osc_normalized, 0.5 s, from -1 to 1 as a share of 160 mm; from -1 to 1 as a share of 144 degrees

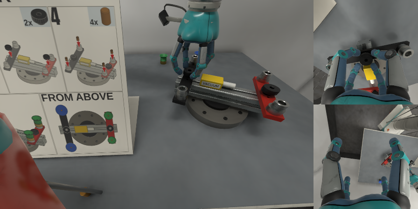R 492 -309 360, 0 0 -100, 0 100 0, 126, tips 0 -73 123, 72 0 123, 0 72 123, -72 0 123. L 429 131 103, 0 0 -100, 72 70 0, 38, tips 0 26 122, 25 0 123, 0 -26 123, -26 0 123. Base. Head 34 46. Camera 143 45 259, 58 39 -72, 56 -83 0

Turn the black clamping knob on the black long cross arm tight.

[0.000, 0.000, 0.000, 0.000, 0.000, 0.000, -1.00, 0.000, 0.000, 0.000, 0.000, 0.000, 0.000, 0.000, 0.000, 0.000, 0.000, 0.000, 0.000, 0.001, 0.002, -0.010, 0.000, 0.000, 0.267, 0.59, 0.000, -0.037, 0.004, -0.042, 0.000, 0.004, 0.000, 0.037, 0.001, 0.042, 0.000, 0.004, 0.000, 0.000, 0.000, 0.000, 0.000]
